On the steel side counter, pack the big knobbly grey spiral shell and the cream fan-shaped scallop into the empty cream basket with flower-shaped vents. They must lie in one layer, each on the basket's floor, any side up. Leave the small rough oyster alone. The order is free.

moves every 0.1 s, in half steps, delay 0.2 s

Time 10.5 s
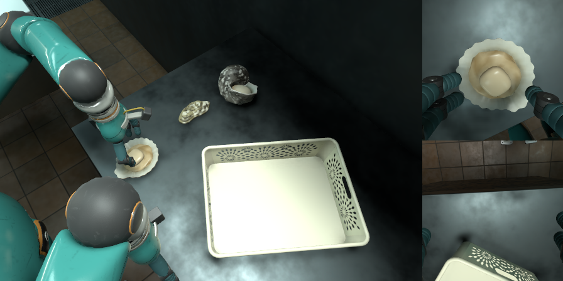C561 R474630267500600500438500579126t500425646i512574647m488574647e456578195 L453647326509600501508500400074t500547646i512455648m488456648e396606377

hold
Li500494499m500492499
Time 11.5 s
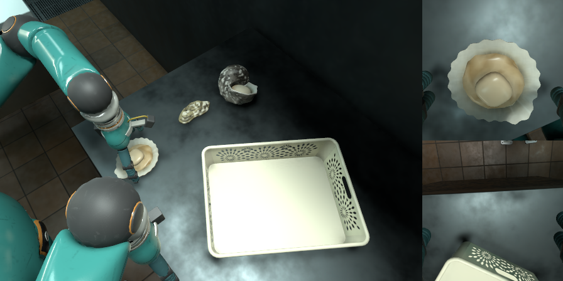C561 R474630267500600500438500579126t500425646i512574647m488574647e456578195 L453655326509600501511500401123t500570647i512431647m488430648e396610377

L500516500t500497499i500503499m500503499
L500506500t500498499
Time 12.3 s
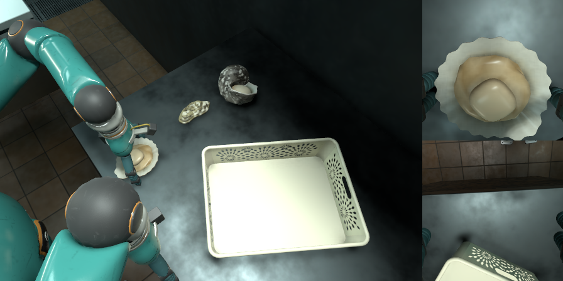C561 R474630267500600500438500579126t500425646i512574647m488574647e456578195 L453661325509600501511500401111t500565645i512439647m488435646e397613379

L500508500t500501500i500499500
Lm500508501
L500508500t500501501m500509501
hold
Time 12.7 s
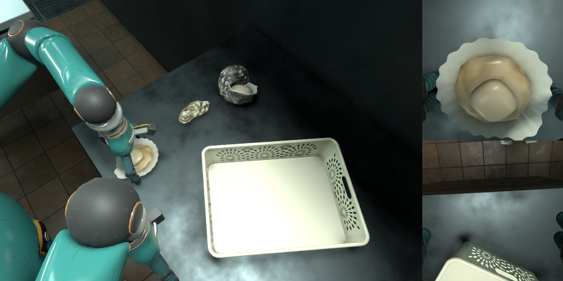C561 R473630267500600500438500579126t500425646i512574647m488574647e456578195 L453661325509600502511501401110t500565645i512440647m488435645e397613379

Lm500509501
Lm500509501
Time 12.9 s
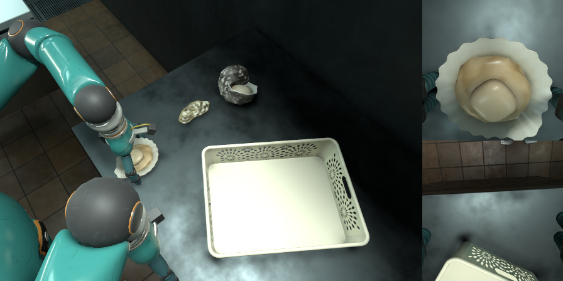C561 R473630267500600500438500579126t500425646i512574647m488574647e456578195 L453661326509600501511500401111t500566645i512439647m488437645e397613379

hold
L500504498m500509502
L500498498t500496501i500502501m500506502
Lt500490501i500507501m500510502
L500498498t500484502i500511501m500513502
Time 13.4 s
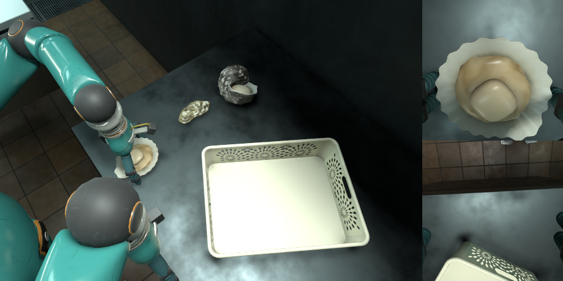C561 R473630267500600500438500579126t500425646i512574647m488574647e456578195 L453661326509600501511500401110t500566646i512439647m488439645e397613379

Lt500484502i500511501m500514502
Li500511501m500515501
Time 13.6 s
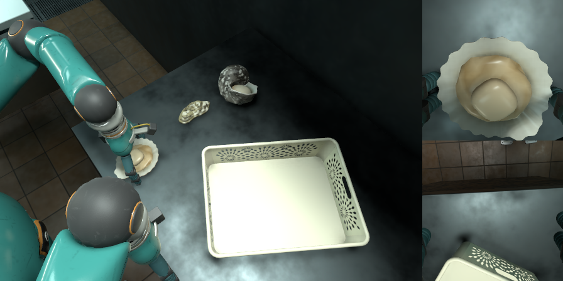C561 R474630267500600500438500579126t500425646i512574647m488574647e456578195 L453661325508600501511500401107t500565646i512440647m488441646e397613379

L500498500m500515501
L500490500
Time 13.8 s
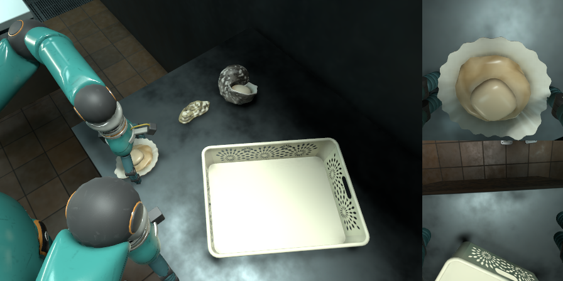C561 R474630267500600500438500579126t500425646i512574647m488574647e456578195 L453661325509600501511500401104t500562646i512442647m488441646e397613379

L500480500t500486501m500513501
L500466500
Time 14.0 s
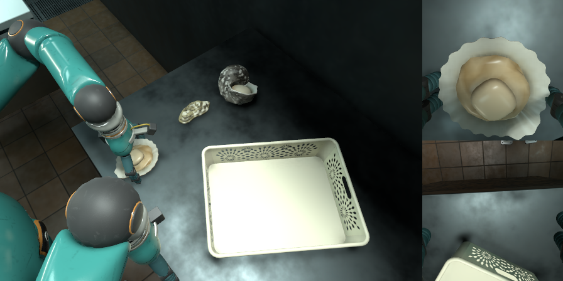C561 R474630267500600500438500579126t500425646i512574647m488574647e456578195 L453661325509600501511500401102t500562646i512443647m488443646e397613379

L500456500
L500450500
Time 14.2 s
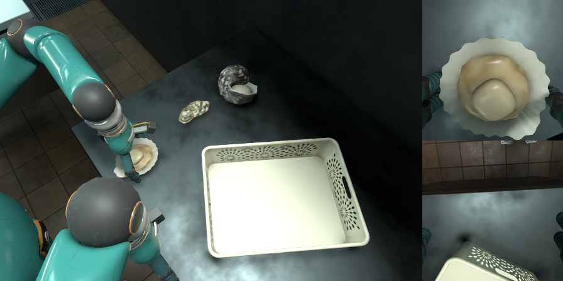C561 R474630267500600500438500579126t500425646i512574647m488574647e456578195 L453659325509600501511500401101t500561646i512444647m488443646e397612378

L500450500e496472489
L500458500e496476491
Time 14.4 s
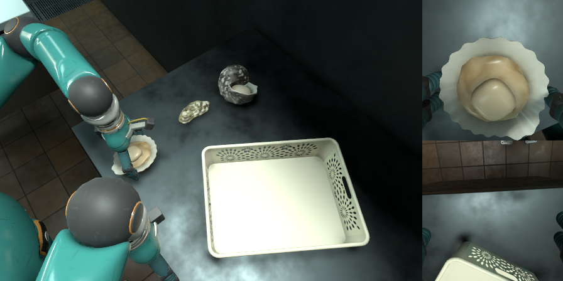C561 R474630267500600500438500579126t500425646i512574647m488574647e456578195 L453654325509600501511500401100t500561646i512444647m488443646e397610378

L500470500e497484493
L500484500
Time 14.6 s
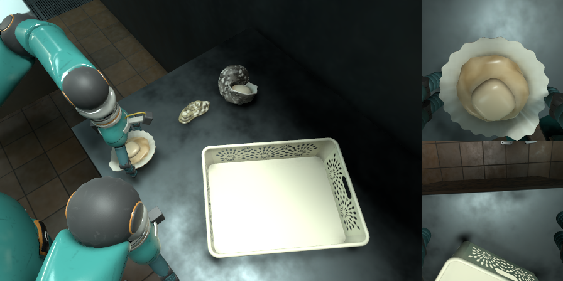C561 R474630267500600500438500579126t500425646i512574647m488574647e456578195 L453649325509600501511500401100t500560646i512444647m488443646e396607377

hold
hold
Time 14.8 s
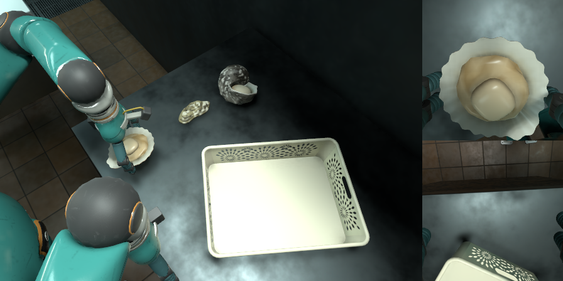C561 R474630267500600500438500579126t500425646i512574647m488574647e456578195 L453646325509600501511500401100t500560646i512444647m488443646e396606376

hold
L518496493500500498500
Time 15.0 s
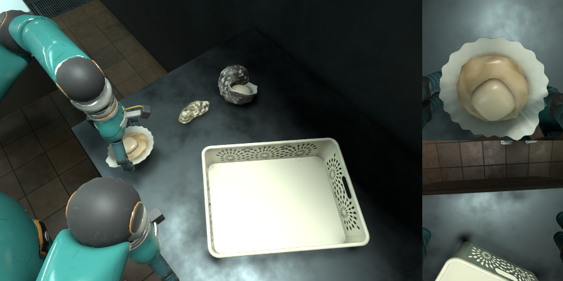C561 R474630267500600500438500579126t500425646i512574647m488574647e456578195 L453645325509600501511500401100t500560646i512444647m488443646e396605376

L538490483499502496500
L563482471500504492500
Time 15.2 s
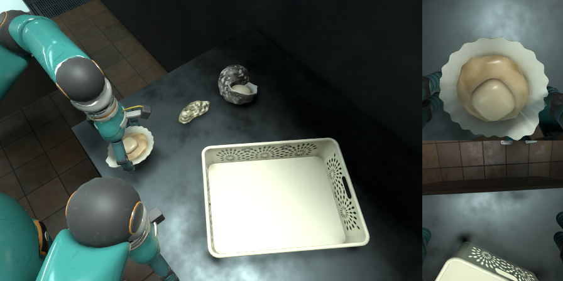C561 R474630267500600500438500579126t500425646i512574647m488574647e456578195 L454645325509600501511500401100t500560646i512444647m488443646e396605376

L580476465498506487500
L589474460499506485500
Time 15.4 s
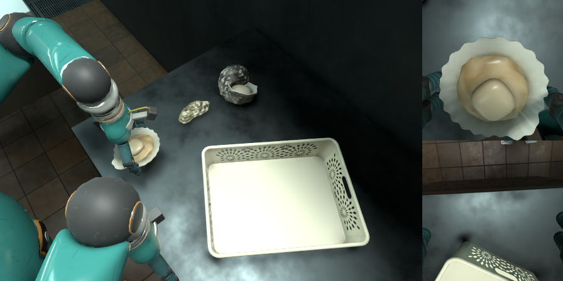C561 R474630267500600500438500579126t500425646i512574647m488574647e456578195 L459643323511599501510500400100t500560646i512444647m488443646e399605373

L594474459499508485500
L598478458501508486500
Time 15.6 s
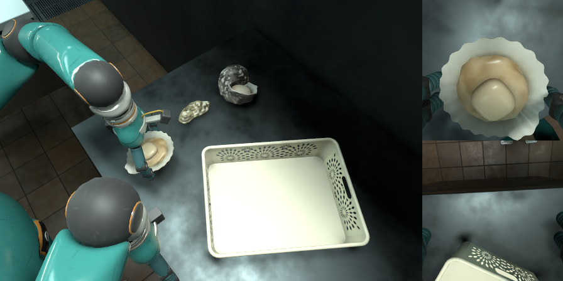C561 R474630267500600500438500579126t500425646i512574647m488574647e456578195 L468641319515599500507498400100t500560646i512444647m488443646e404604368

L598482458501506486500
L598488458499508485500
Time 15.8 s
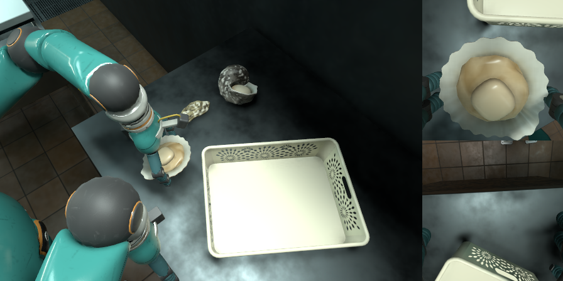C561 R474630267500600500438500579126t500425646i512574647m488574647e456578195 L479638314520598499504498400100t500560646i512444647m488443646e409604361

L598490458499508484500
L596494460501506484500
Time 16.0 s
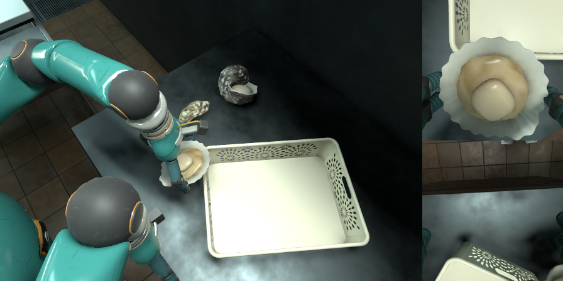C561 R474630267500600500438500579126t500425646i512574647m488574647e456578195 L489637309524597498502498400100t500560646i512444647m488443646e414604351

L592498459501506482500
L585514462500506478500
